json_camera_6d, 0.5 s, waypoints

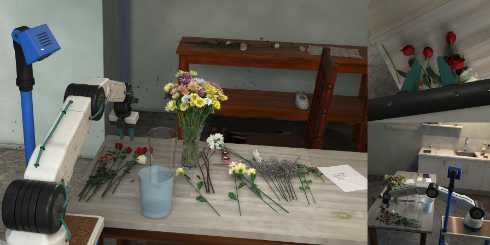R -233 59 2327, 5 78 62, 96 13 -24, 32. Camera 1000, 3 -93 -37
{"arm": {"position": [-0.233, 0.059, 2.327], "rotation": [0.272, -0.613, 0.742, 0.961, 0.131, -0.243], "gripper": 0.032}}

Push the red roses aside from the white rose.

{"arm": {"position": [-0.231, 0.109, 2.368], "rotation": [0.270, -0.614, 0.742, 0.961, 0.131, -0.242], "gripper": 0.032}}
